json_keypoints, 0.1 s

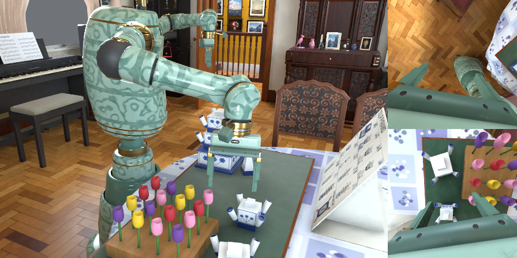R 334 -639 184, -5 -16 -99, -98 21 2, 92. L 346 340 317, 0 0 -100, 1 -100 0, 110. Base. Camera 219 -1314 568, 3 94 -34, 100 -3 1
{"right": {"points": [340.6, -620.3, 301.9, 388.8, -651.1, 182.5, 279.4, -627.8, 184.7]}, "left": {"points": [346.4, 340.0, 437.1, 346.8, 274.9, 317.2, 345.7, 404.9, 317.0]}, "base": [0.0, 0.0, 0.000]}

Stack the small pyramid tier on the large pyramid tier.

{"right": {"points": [338.9, -666.5, 279.6, 388.2, -699.8, 161.4, 278.1, -680.2, 162.8]}, "left": {"points": [347.0, 340.1, 436.8, 347.3, 275.0, 316.8, 346.2, 405.0, 316.8]}}
